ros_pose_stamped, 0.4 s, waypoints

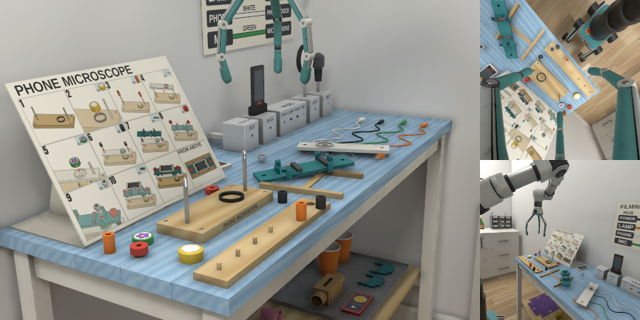R 442 -38 269, -1 0 -100, -29 96 0, 131, tips 0 -71 200, 63 36 200, -63 36 200. Base. Camera -41 847 412, 50 -82 -28, -85 -52 -3
pose: {position: {x: 0.4424, y: -0.0379, z: 0.2692}, orientation: {x: 0.148, y: -0.989, z: 0.001, w: 0.005}}
gripper: {position: 0.1313}
thumb: {thumb_x: 0.0000, thumb_y: -0.0713, thumb_z: 0.1997}
index: {index_x: 0.0626, index_y: 0.0364, index_z: 0.1998}
middle: {middle_x: -0.0626, middle_y: 0.0362, middle_z: 0.1998}
base: {forward: 0.0000, left: 0.0000, turn_left: 0.000}

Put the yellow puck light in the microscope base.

pose: {position: {x: 0.4583, y: 0.0371, z: 0.2063}, orientation: {x: 0.326, y: -0.945, z: 0.001, w: 0.000}}
gripper: {position: 0.0976}
thumb: {thumb_x: 0.0000, thumb_y: -0.0529, thumb_z: 0.1997}
index: {index_x: 0.0467, index_y: 0.0275, index_z: 0.1998}
middle: {middle_x: -0.0464, middle_y: 0.0272, middle_z: 0.1998}
base: {forward: 0.0001, left: 0.0001, turn_left: 0.000}
